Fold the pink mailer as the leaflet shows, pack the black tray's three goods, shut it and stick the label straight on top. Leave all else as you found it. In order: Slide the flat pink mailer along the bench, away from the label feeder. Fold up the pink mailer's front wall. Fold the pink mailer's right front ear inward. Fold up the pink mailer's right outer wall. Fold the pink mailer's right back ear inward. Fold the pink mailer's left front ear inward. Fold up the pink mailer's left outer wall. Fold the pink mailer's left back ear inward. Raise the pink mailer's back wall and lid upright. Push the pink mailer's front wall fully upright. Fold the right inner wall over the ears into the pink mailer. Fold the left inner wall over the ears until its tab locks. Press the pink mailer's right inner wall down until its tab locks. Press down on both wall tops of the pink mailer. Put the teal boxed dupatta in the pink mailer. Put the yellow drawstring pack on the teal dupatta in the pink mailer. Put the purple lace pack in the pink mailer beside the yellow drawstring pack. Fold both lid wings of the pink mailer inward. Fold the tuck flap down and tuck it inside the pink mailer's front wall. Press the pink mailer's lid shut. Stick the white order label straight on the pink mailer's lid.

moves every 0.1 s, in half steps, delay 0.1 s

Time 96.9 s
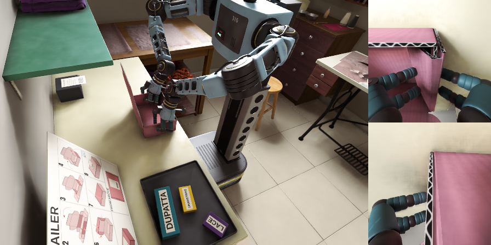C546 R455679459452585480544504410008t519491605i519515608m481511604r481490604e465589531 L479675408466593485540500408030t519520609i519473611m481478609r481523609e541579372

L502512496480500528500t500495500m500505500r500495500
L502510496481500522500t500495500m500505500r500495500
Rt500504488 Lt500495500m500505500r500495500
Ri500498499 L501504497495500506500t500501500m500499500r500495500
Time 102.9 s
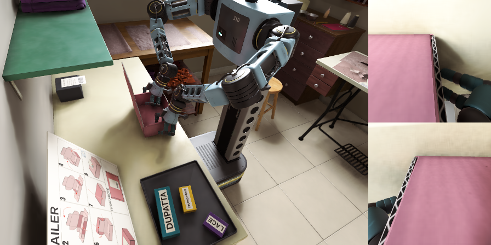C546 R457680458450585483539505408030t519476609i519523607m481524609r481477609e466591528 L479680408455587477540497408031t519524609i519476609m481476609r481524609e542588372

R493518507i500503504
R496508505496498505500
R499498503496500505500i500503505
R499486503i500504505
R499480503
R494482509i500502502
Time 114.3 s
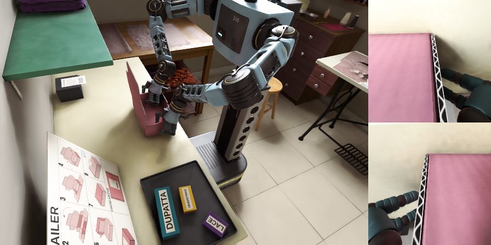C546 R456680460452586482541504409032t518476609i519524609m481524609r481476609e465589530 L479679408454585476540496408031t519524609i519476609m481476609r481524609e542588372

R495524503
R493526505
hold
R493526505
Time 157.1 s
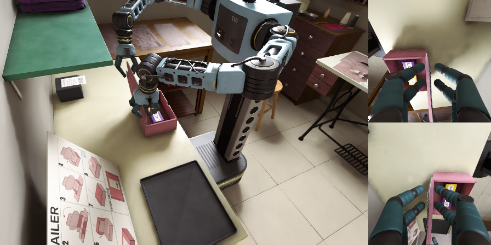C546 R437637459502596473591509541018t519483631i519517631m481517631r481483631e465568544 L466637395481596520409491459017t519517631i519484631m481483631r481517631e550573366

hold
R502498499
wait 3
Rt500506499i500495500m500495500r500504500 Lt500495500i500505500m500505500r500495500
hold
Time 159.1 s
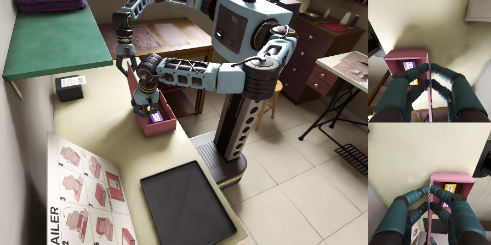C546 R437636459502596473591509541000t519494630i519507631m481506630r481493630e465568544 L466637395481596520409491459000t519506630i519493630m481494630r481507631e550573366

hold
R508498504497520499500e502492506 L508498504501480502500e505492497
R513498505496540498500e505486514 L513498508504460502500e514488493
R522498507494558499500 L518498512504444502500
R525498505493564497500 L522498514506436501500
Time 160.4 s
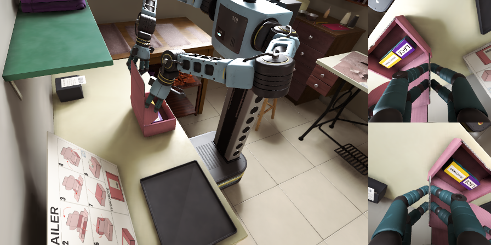C546 R448637459475593474583507445000t519494630i519506631m481506630r481494630e467561546 L473637403464593498486493401000t519506630i519494630m481494630r481506630e556569363

R541512496479568512500 L524514535506432523500
R541514496475564517500 L524516535505436528500
R539518497473558521500 L524518532503442532500
R538520498471550525500 L525522529500450536500
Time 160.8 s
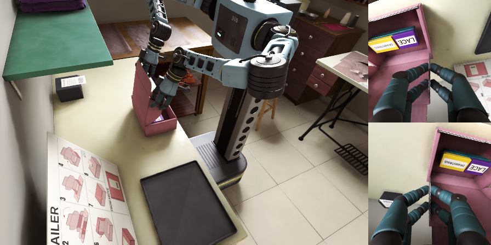C546 R455639459458588477555504416000t519494630i519506631m481506630r481494630e466562542 L477639408454588484526496404000t519506630i519494630m481494630r481506630e554571364

R538526503471538532500 L530528526497462541500
R539534507470526538500i500463471r500534474 L533534523491474547500e480548514
R540542512470514545500 L536542521486486551500e481556515
R538546513472506548500 L535548520482494551500e479564519
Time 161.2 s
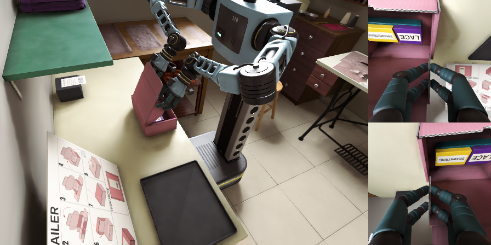C546 R461644459437574475535498406000t519494630i519506631m481506630r481494630e464568535 L482644412439573470546502411000t519506630i519494630m481494631r481506630e550578365

R531544513478500546500 L532546515481500547500e482562520
R524536510483498539500 L524538510483502539500
R516522506491498526500 L516526506489504522500
hold
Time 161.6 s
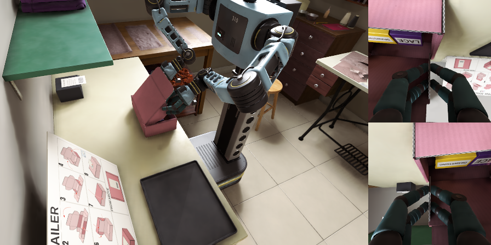C546 R465650461421552467536495407000t519494630i519506631m481506630r481493630e464579525 L486650415422551463546505411000t519506630i519493630m481494630r481506630e547588369

hold
hold
L501502502500500500500
hold
Lt500477486
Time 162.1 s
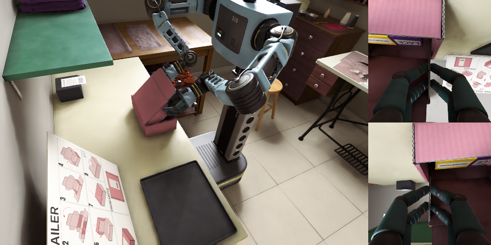C546 R466651461419549466536495407000t519494630i519506631m481506630r481493630e464582523 L487651415421548463545505411000t519506630i519493630m481494630r481506630e547590369

Rt500520489i500470480m500471480r500527482 L503502501499500498500
Rt500507497i500489495m500489495r500510495
Rt500499500i500501500m500501500r500499500
Rt500497500i500503500m500503500r500497500
Rt500495500i500505500m500505500r500496500
Rt500493500i500507500m500508500r500494500 Lm500536471
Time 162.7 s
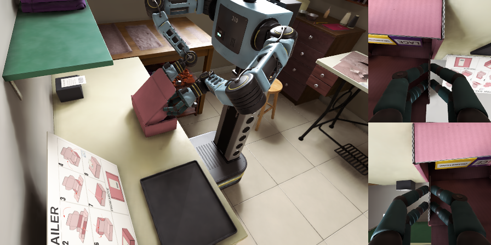C546 R466651461419549466536495407001t519492631i519509631m481508631r481490631e464582523 L487651415421548463545505411000t519506630i519494630m481494631r481506630e546590370

Rt500493500r500493500
Rt500495500m500504500r500496500
R501500502i500501500r500499500
R501500504
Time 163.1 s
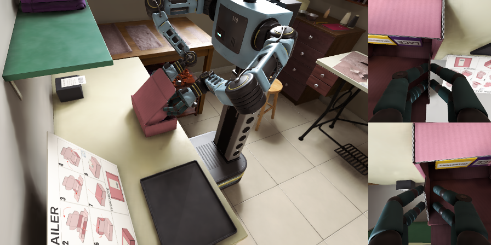C546 R466651461419549466536495407016t519483631i519515631m481515631r481484631e464582523 L487651415421548463545505411000t519506630i519494630m481494631r481506630e546590370

R504498509500498500500t500501500e499504516
R525486522506492501500t500502500e498506526
R550474534510488500500
R558476535508488502500
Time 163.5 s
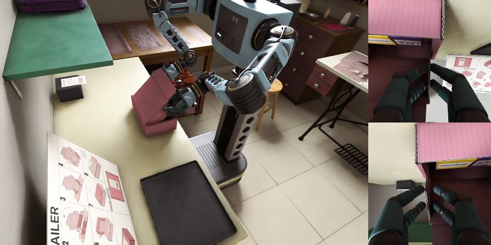C546 R467651463420549466537496407015t519483631i519515631m481515631r481485631e464582525 L487651415421548463545505411000t519506630i519494630m481494631r481506630e546590370

R548486535506494501500t500501500
R512502550505498494500e500504553 L500500500
R475510566509500484500e503490617
R438514579516502467500e518468682
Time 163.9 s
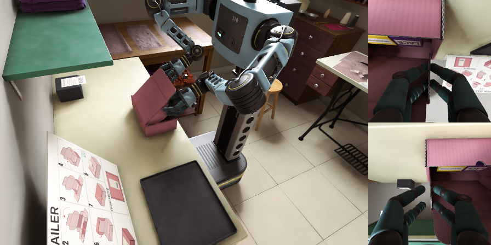C546 R475648469422551464542500409014t519485631i519515631m481515631r481485631e464583528 L487651415421548463545505411000t519506630i519494630m481494631r481506630e546590370

R414508576525502451500e543458701
R402488545529500439500e548448659
R404468508528500435500
R435464486518500452500
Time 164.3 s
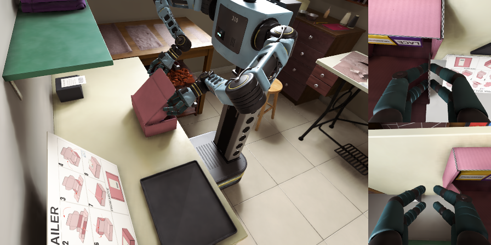C546 R462650482437573473541502409014t519485631i519515631m481515631r481485631e469577559 L487651415421548463545505411000t519506630i519494630m481494631r481506630e546590370

R470474484508500473500
hold
hold
R501500502
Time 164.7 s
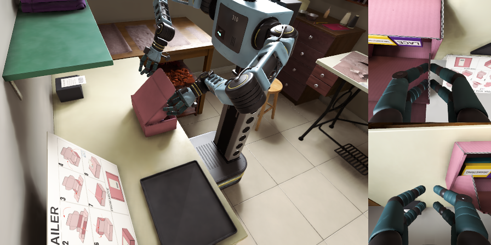C546 R454646480455587479542500409014t519485631i519515631m481515631r481485631e471570562 L487651415421549463545505411000t519506630i519494630m481494631r481506630e546590370

hold
R502494499501500497500t500494500i500506500m500507500r500494500
R500456500509500484500t500482500i500518500m500519500r500482500
R500414500516500467500t500471500i500529500m500529500r500471500
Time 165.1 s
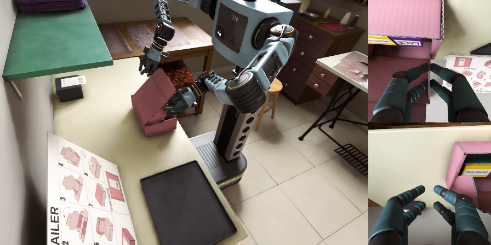C546 R454646480456587479542500409019t519482631i519517631m481517631r481482631e471570562 L487651415421548463545505411000t519506630i519494630m481494631r481506630e546590370

R503382498521500456500t500473500i500528500m500528500r500472500
R510374490521500449500i500519499
R527386469523500448500e488444440
R546408444523500448500e479450410
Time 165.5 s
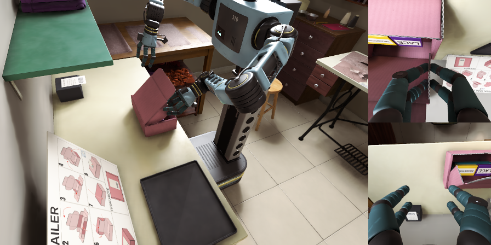C546 R454627480478597490541500409076t519453631i519545632m481546631r481454631e471562561 L487651415421548462545505411000t519506630i519494630m481494631r481506630e546590370

R567442420517498461500r500499500e477460392
R581472406510498476500e480474390
R586494402e486482391
R587500401e493488394
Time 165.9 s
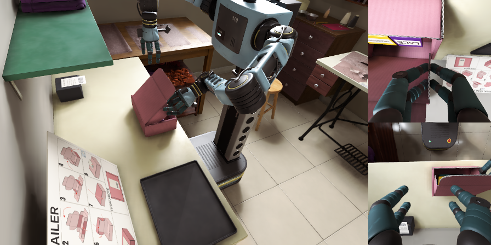C546 R466618467499600500542500409079t519452631i519548631m481548631r481452631e468555545 L486651415421548463545505411000t519506630i519494630m481494631r481506630e546590370

R587502401e500488391
R585508405e507494393
R569538424e505510409
R549564447e501526431
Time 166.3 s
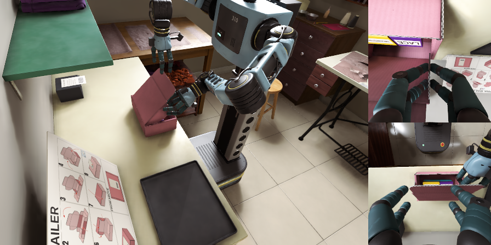C546 R480619450500600501542501409079t519452631i519548631m481548631r481452631e467552527 L486651415421548463545505411000t519506630i519494630m481494631r481506630e546590370

R527560472e499526460
Lt500478487i500536471m500537470r500466473
hold
hold
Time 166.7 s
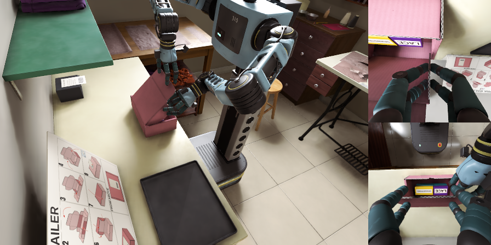C546 R484627445500600500542500409079t519452631i519548631m481548631r481452631e468556518 L487651415421548463545505411000t519506630i519494630m481494631r481506630e546590370

hold
hold
R501500502
R501502502
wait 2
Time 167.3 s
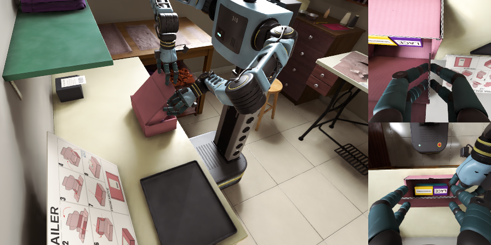C546 R484628445500600500542500409079t519452631i519548631m481548631r481452631e468556518 L487651415421548463545505411000t519506630i519494630m481494631r481506630e546590370

R501500502
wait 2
Lt500488494i500521488m500521488r500481489
Lt500499500i500499500m500499500r500499500
Lt500502500i500498500m500498500r500502500
Lt500504500i500496500m500496500r500504500
Lt500507500i500494500m500494500r500507500
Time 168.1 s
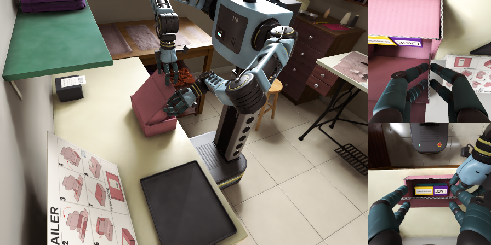C546 R484628445500600500542500409079t519452631i519548631m481548631r481452631e468556518 L487651415421549463545505411001t518508630i519491631m481491631r481508631e546590370

Lt500507500m500493500r500507500
Lt500506500m500495500
Lt500503501m500498500
L503498501t500500501r500501501
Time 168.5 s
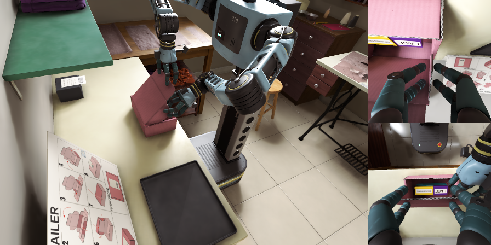C546 R484628445500600500542500409079t519452631i519548631m481548631r481452631e468556518 L486651415421549463545505411014t518516630i519486631m481485631r481515630e546590370

L503500498
L519492504496502498500
L548478518494506495500
Rr500499500 L567472527493508493500
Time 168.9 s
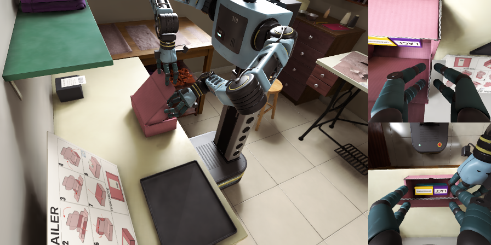C546 R484628445500600500542500409079t519452631i519548631m481548631r481452631e468556518 L488651415421549463545504411014t518515631i519485631m481485631r481515631e547590369

L567480527
L553494500498502494500e533512485
L541508460502500489500e583504458
L526512417509500474500e626470440
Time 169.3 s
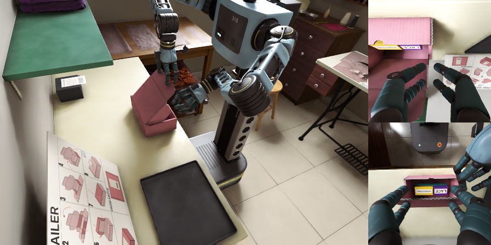C546 R484628445500600500542500409079t519452631i519548631m481548631r481452631e468556518 L499648417422551464542500409014t518515631i519485631m481485631r481515631e549591368

L512512390518500459500
L486498391525500444500
L454476408531498435500
L423472434541502436500
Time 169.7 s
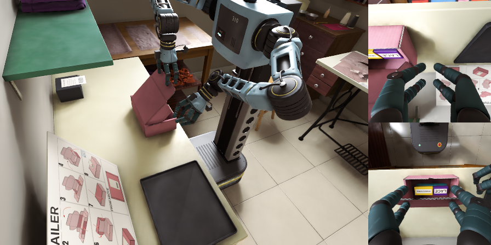C546 R485628445500600500542500409079t519452631i519548631m481548631r481451631e468556518 L500651399438573470542498409014t518515631i519485631m481485631r481515631e571582358

Rr500501500 L403492447552506445500
L392518453563510454500
L389536448566510462500
R507504503 L388540450565510468500
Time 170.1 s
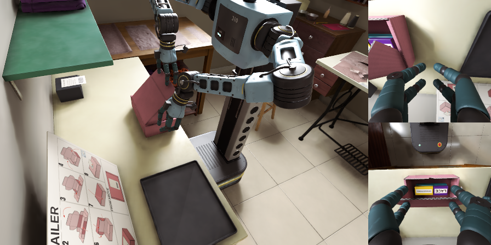C546 R484628445500600500542500409079t519452631i519548631m481548631r481451631e468556518 L484651389466594498540512409014t518515631i519485631m481485631r481515631e569573358

R516514509 L390544459560510471500
R525524515r500501500 L396542486547508477500
R532534519r500502500 L407536530530506487500
R535540520 L423528568e404536573
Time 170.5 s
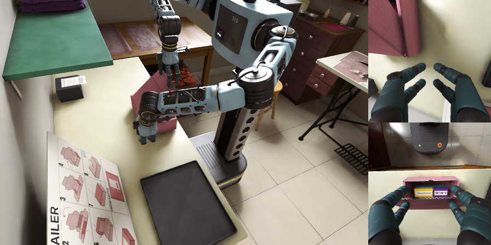C546 R487630446500600500542500409079t519452631i519548631m481548631r481451631e468556518 L465658383483593531539535415014t518515631i519485631m481485631r481515631e550581366

R539546522r500502500 L440520597e426518563
R540552519 L452514610e436510559
R537558518r500502500 L458510616e446510556
R533560516 L458510616e450510561
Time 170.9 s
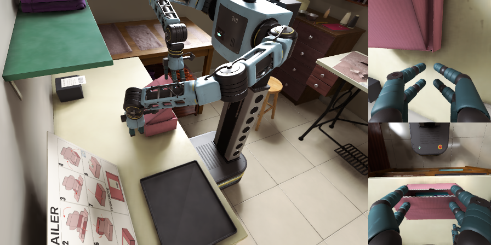C546 R493639449500600500542500409079t519452631i519548631m481548631r481452631e467559517 L453661398484593534539538416014t518515631i519485631m481485631r481515631e536585377

R530562516 L459510613e449512567
R526562514 L465514601500500500500
R522560511 L480526577
R518556509 L495538552
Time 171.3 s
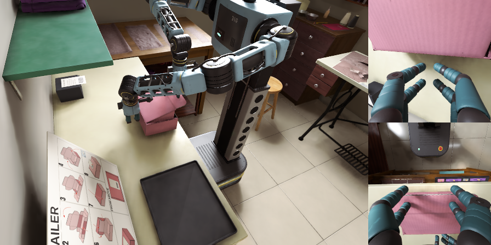C546 R498649451500600500542500409079t519452631i519548631m481548631r481452631e467563514 L446663417484593534539537416014t518515631i519485631m481485631r481515631e528587387

R513552505e501522484 L504544538
R509542503r500501501 L506540530
R507526503m500499500r500500501
Rr500499500
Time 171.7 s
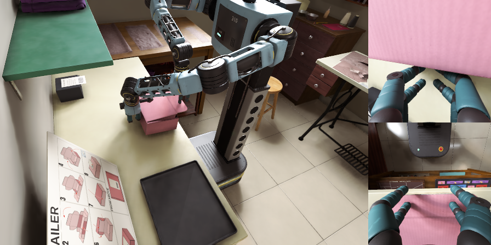C546 R500658452500600500542500409079t519452631i519548631m481548631r481453631e467567512 L446670423484593534539537416014t518515631i519485631m481485631r481515631e525591393

Rr500499500
L504500502
hold
R501508502
R499522506 Li500499500
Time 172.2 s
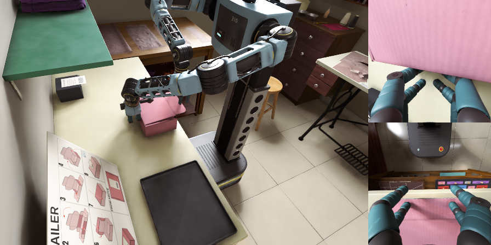C546 R500659452500600500542500409079t519452631i519548631m481548631r481452631e467568511 L446671424484593534539537416014t518515631i519485631m481485631r481515631e525592393

R495536506
R488544503r500499500
R483542497
R474538491
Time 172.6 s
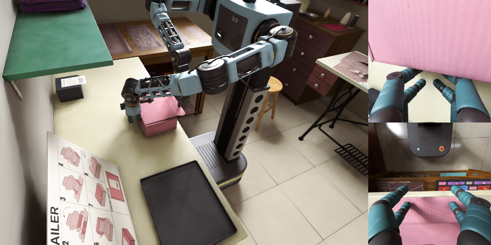C546 R499664453500600500542500409079t519452631i519548631m481549631r481453631e467571511 L446671424484593534539537416014t518515631i519485631m481485631r481515631e525592393

R477532491
R491528497
R508530504
R520542511r500499500
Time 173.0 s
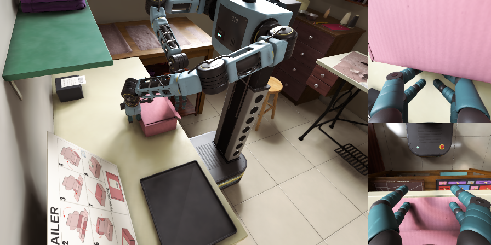C546 R496669451500600499543499410079t519452631i519548631m481549631r481452631e467574510 L446671424484593534539537416014t518515631i519485631m481485631r481515631e525592394

R520546511m500498501
hold
R504510502m500497501
R496484498m500498501r500501500 Lt500500499
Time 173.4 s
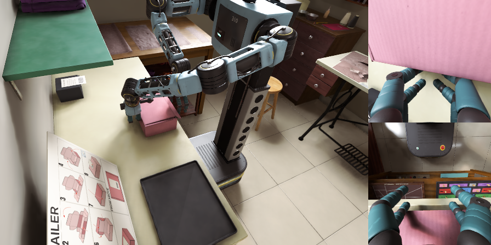C546 R499676453500600500542500409079t519452631i519548631m481548631r481451631e468578509 L446671424485593534539537416014t518515631i519485631m481485631r481515631e525592394

R489464495e498476504
R479446490e498464508
R468436485
R460438481m500499500
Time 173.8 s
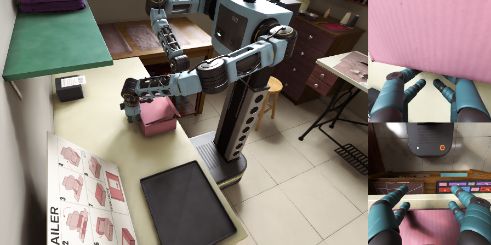C546 R497670452500600500543500410079t519452631i519548631m481548632r481451631e467575510 L446671424484593534539537416014t518515630i519485631m481485631r481515631e525592394

R455448477 Li500500501
R453456477r500501501 Lt501500501
R458466481
R468478485m500499499r500502500
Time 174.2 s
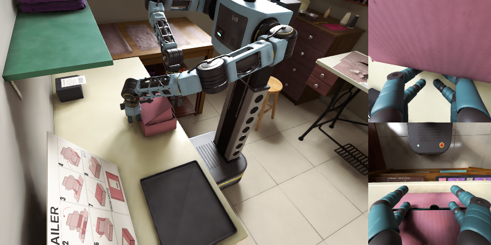C546 R490661448500600500543500410079t519452631i519548631m481548632r481451631e467571512 L446671424484593534539537416014t519515631i519485632m481485631r481515631e525592394

R493484497r500502500
R525480512
R554464526 Li500501499
R570438532e502460511
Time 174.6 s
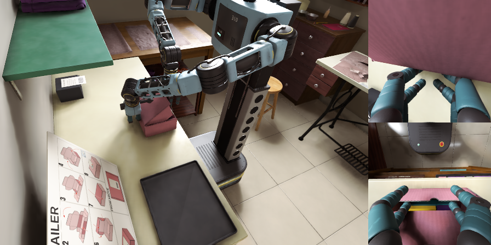C546 R490658448500600500543500409079t519452631i519548631m481548631r481452631e466569513 L446671424484593534539537416014t519515631i519484632m481485631r481515631e525592394

R565432531r500499500e503454512 Lt499500500
R541450521r500499500
R520476511m500501500
hold
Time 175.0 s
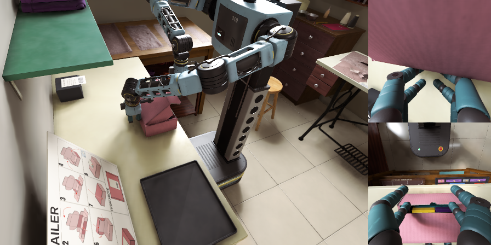C546 R499649453500600499542500409079t519452631i519548631m481547631r481452631e467563515 L446671424484593534539537416014t518515631i519485631m481485631r481515631e525592394

R503498501
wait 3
R503498501
R504498499 L503498501
hold
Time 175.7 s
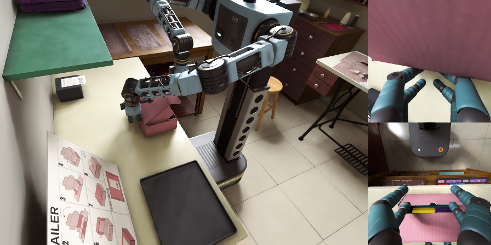C546 R499649453500600500542500409079t519452631i519548631m481548631r481452631e467562515 L446671424484593534539537416013t518515631i519485631m481485631r481515631e525592393

hold
hold
R496474498
R488456493
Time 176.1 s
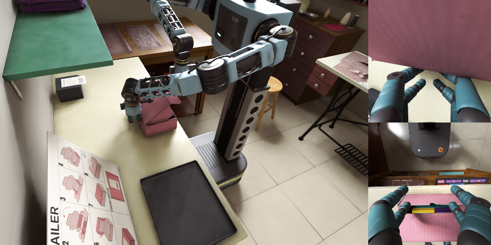C546 R499648453500600500542500409079t519452631i519548631m481548631r481452631e467562515 L446671424484593534539537416013t518515631i519485631m481485631r481515631e525592393

R470460484
R458486478
R463512482
R479528490
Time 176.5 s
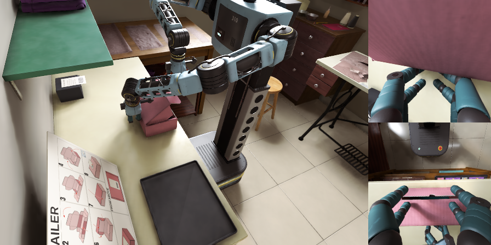C546 R494643450500600500542500409079t519452631i519548631m481548631r481452631e467561516 L446671424484593534539537416013t518515631i519485631m481485631r481515631e525592393

R491534497
R493538497
R489540495
R482540491m500500501e501520484 Li500499500
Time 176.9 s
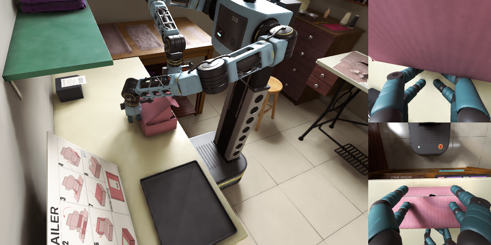C546 R492649449500600500542500409079t519452631i519548631m481548631r481452631e466564515 L446671424484593534539537416013t518515631i519485631m481485631r481515631e525592393

R475536488
R472528488
R480520492
R491512497
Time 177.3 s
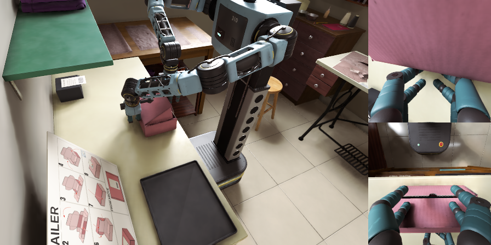C546 R488655447500600500543500410079t519452631i519548631m481548631r481452631e467567513 L446671424484593534539537416014t518515631i519485631m481485631r481515631e525592394

R500514500 Lt501500499
R504520502
R507526503
R508528504m500499500
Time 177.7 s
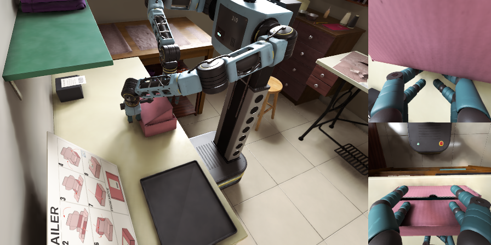C546 R487658447500600500543500410079t519452631i519548631m481548631r481452631e467569512 L446671424484593534539537416014t519515631i519485631m481485631r481515631e525592394

R505520504
Lt500500501
Rr500500499
Li500499501
